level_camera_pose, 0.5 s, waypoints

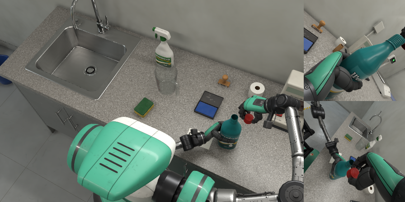R 304 1166 625, 0 100 -1, -79 0 61, 27, tips 14 23 124, 22 65 125, 4 66 126, -12 59 122, -28 60 109. L 277 1354 647, 94 0 -35, -35 1 -94, 56, tips 15 -10 124, 21 -81 125, 4 -81 126, -12 -83 121, -27 -95 107. Camera 1464, -6 85 53, 100 8 0
R576791406500600499421500561027t500500500i500500500m500500500r500500500l500500500 L569838412594500465465501406056t500500500i500500500m500500500r500500500l500500500

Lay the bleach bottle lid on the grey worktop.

R587806400500600499447500585012t503536486i498478492m501484493 L569838412594500465465501406041t502457489i499524496m500513496r500507500
